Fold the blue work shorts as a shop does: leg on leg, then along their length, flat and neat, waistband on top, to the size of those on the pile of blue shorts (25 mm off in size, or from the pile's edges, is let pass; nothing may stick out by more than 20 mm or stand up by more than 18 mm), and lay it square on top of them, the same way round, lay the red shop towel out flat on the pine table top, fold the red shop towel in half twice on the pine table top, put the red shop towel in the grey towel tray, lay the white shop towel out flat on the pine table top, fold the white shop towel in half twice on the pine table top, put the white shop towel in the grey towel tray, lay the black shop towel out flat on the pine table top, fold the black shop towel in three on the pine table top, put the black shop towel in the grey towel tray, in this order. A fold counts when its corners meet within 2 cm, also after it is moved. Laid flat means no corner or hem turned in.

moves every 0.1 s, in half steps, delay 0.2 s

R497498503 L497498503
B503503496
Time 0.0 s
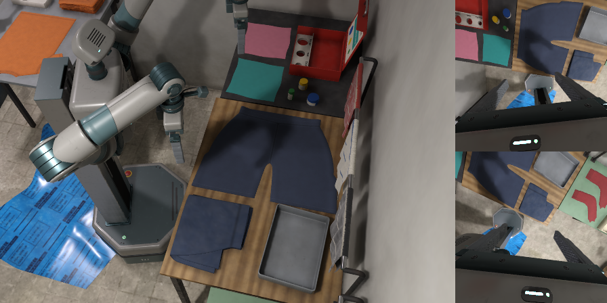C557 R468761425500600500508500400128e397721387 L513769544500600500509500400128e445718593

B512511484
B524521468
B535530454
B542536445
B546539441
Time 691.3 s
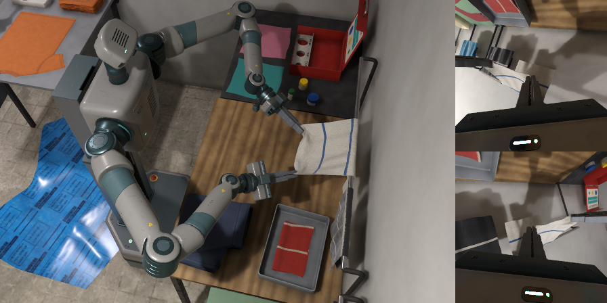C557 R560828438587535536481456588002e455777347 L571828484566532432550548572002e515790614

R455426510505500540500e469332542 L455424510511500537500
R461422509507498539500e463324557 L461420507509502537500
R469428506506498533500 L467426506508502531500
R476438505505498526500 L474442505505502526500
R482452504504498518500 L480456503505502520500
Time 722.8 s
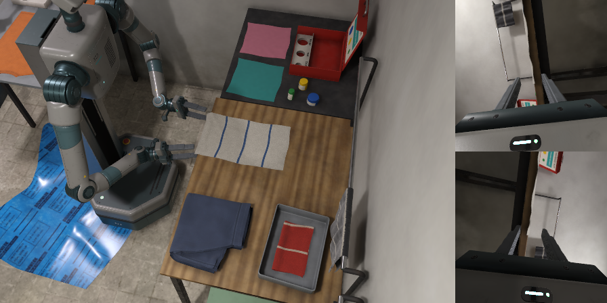C557 R462910514599486499486401503058e347886453 L474909568590486459514599497058e393886671

R500496500500500502483 L500496500500500502483
hold
R500496500500500502492 L500496500500500502492
hold
R500496500500500502492 L500496500500500502492
hold
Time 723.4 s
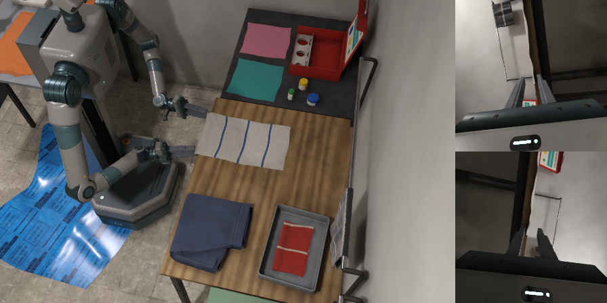C557 R463909514599487499487401503033e347886453 L474909568590487459513599498033e393886671

R500498500500500502491 L500498500500500502491
L500498500
R500498500500500502493 L500498500500500502493
R500498500 L500498500
R500500500500500502492 L500500500500500502492
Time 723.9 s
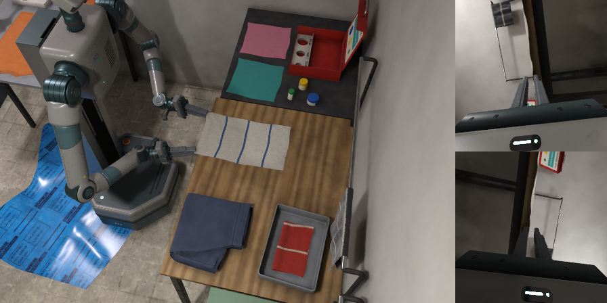C557 R463909514599489499489401503008e347886452 L474909568591488459512599498008e393886671

R500502500 L500502500
R500502500
L500500500
R500500500
hold
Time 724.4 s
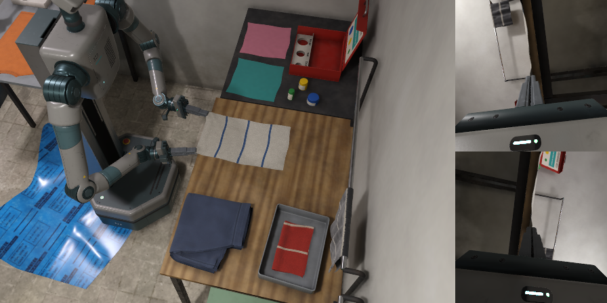C557 R463909514599490499490401502002e347886452 L474909567591490459510599498002e393886671

hold
R500494500501500508500 L500496502501500508500
R500490500504500516500 L502490502504500516500
R502482498506500527500 L502484502506500527500
R502478498508500533500 L502478500507500535500
R504470497509500539500e506482471 L502472498507500539500e517484524
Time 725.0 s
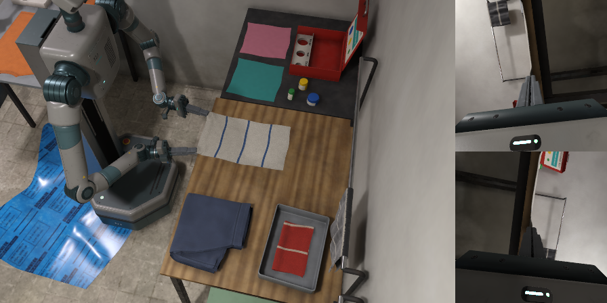C557 R464909514600497499497400501002e346885451 L475908568591497459503600500002e393885673

R502468502510500541500e522482469 L502468498508500541500
R504464501510500541500 L504466497510500541500
R504466501510498541500 L504466497510502541500
R504464501510498543500 L504464497510502543500
R504464499510498543500 L504462497510502543500
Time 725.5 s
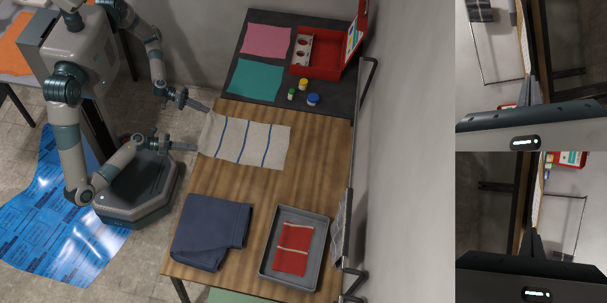C557 R465902514597525499525403494002e350882445 L476902567588525460475597505002e399881677

R504460499508500543500 L503458496508500543500
R504458499508500543500 L503456496508500543500
R504452501510500543500 L503452496508500543500
R506448501510500543500 L504448497510500543500
R506446501510500543500 L506444497510502543500
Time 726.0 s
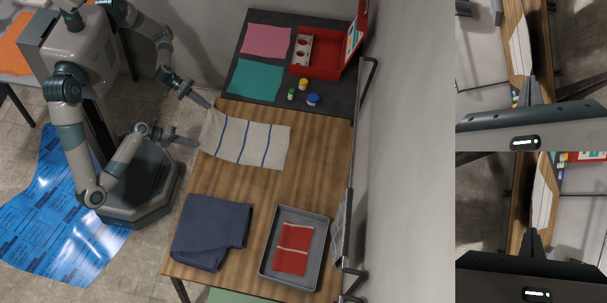C557 R466894513585553502553416488002e366877441 L478894567576553462447584511002e415877674

R506444499508498543500 L506444497510502543500
R506444499508498543500 L506444497510502543500
R508446499508498543500 L508448497510500543500
R510450499510500543500 L510450497510500543500
R516454498510500543500e600448511 L514454496510500543500
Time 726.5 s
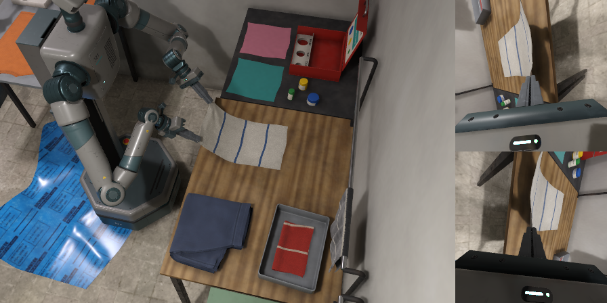C557 R468883513565575507575436484002e388870442 L480883566557575466425564516002e436869665

R526454495510500541500e598428497 L523454493510500541500e594428461
R535454491509500539500e598406481 L535454489509500539500e600404475
R545456488509500537500e593390471 L547454488509500537500e599386487
R551460487509500537500e583384471 L553458487507500537500e589384490
R557466486509500535500e573386476 L557466486507500537500e577388490
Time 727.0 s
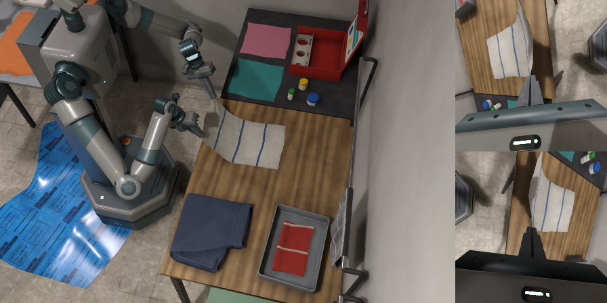C557 R474874511541590512590462481002e408855441 L486874565533590472410539520002e455854657

R560472484509500535500e565404491 L558472484505500536500e562406478
R562480484508500533500e559420504 L562478484505500534500e550430463
R564484483508500531500e556426513 L562484482504500532500e543438456
R566488481506500529500e555436521 L564488483506500529500e542438452
R564490481506500527500 L564490483506500527500e537444447
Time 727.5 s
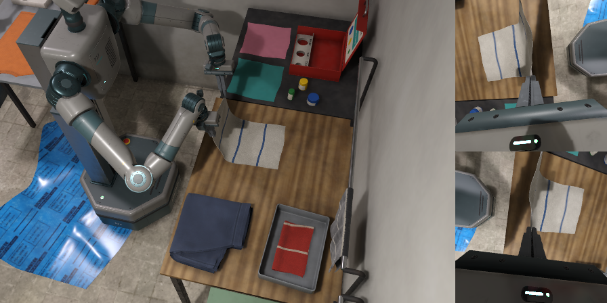C557 R487869508517597518597487479002e422835439 L499869562508597477403513521002e468835652

R554492485505500524500 L555492487505500522500
R541494488504502516500 L541494490504500516500
R521496493501500510500 L522498495503500510500
hold
R500498500500500500500 L500498500
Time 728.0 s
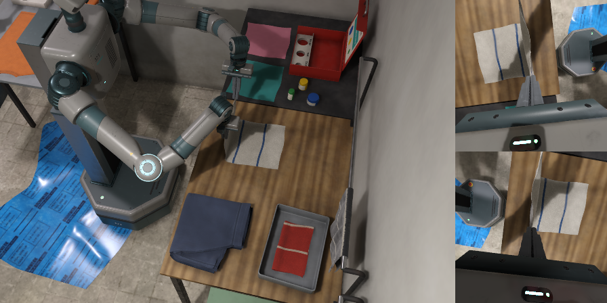C557 R498868505501598521598503479002e431827444 L510868559493598480402497522002e474827643

hold
hold
hold
hold
hold
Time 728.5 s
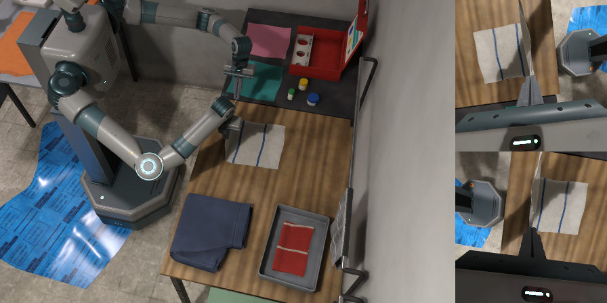C557 R499868505501598521598503479002e431827444 L510868559492598481402496522002e474827642

R496498501 L496498501
R494498501 L494498501 B502500500
R490498503 L490498503 B503500500
R488498504 L490498503 B504500500
R486498504 L486500504 B505500500
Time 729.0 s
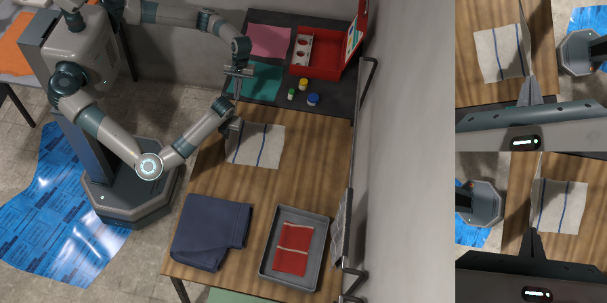C557 R499868505501598521598503479002e431827444 L510868559492598481402496522002e475827642

R482496504 L482498504 B507500500
R480498505 L480498505 B508500500
R478498505500500502500 L478498505 B509500500
R476498505 L476498505 B509500500
R474496505 L473496506 B510500500
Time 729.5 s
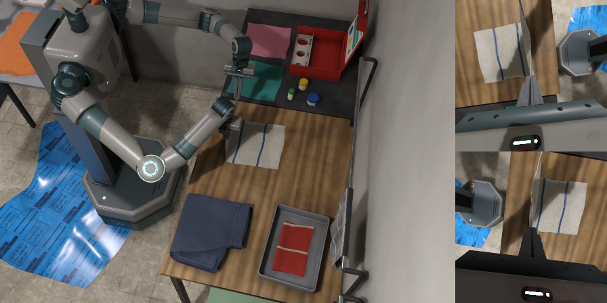C557 R499868505501598521598503479002e433828442 L510868559492598481402496521002e477828643

R471498506 L471496508 B511500500
R467498508 L467496508 B513499500
R467500508 L467500508 B513499500
R465500509 L465500507 B514500500
R463498509 L463498507 B514500500
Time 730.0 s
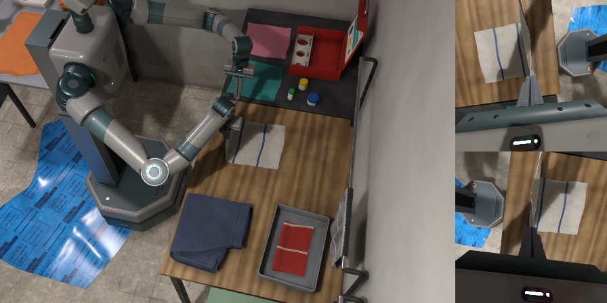C557 R499868505501598521598503479002e437830439 L511868559492598481402497521002e482829645

R461496511 L461496509 B515500499
R459498510 L461498511 B516500500
R459498508 L459498510 B517500500
R459500510 L459500512 B517500500
R457498512 L457500510 B517500499
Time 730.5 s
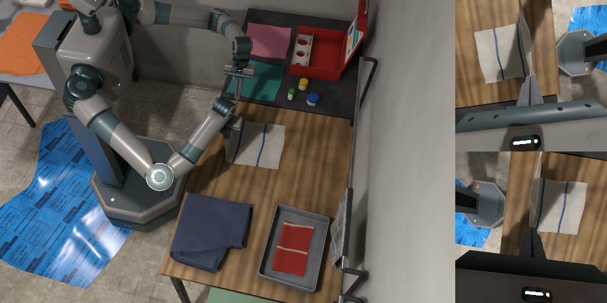C557 R499868505501598521598503479002e442831435 L511868559492598481402497521002e488831647

R455498512 L455498510 B517500500
R453496510 L453496510 B518499500
R453498510 L453496510 B518499500
R455498510 L453498510 B518500500
R455500510 L455500510500500502500 B518500500
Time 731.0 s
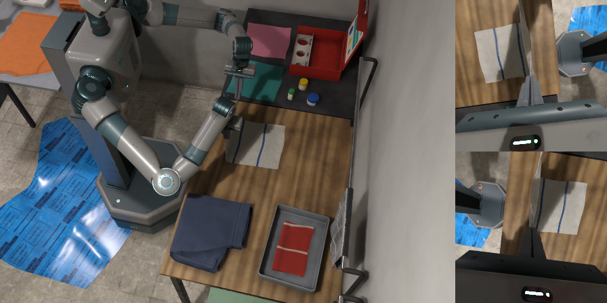C557 R499868505501598521598503479002e448833430 L511867559493598480402497522002e495833648

R453498512 L453500512 B518500500
R453498512 L453498512 B518499500
R455498510 L453498510 B518500500
R455498510 L455498510 B518500499
R457500510 L457498510 B517500499
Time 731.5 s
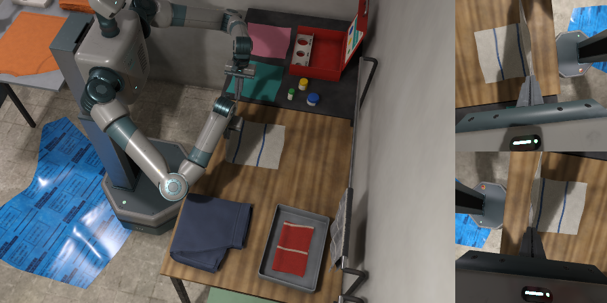C557 R500868505501598521598503479002e454835427 L511868559492598480402497521002e502834649

R457500510 L457498512 B516499500
R457498510 L457498510 B516500500
R459498510 L459498510 B516500500
R461498509 L463500509 B515500500
R463498509 L465500509 B514500500
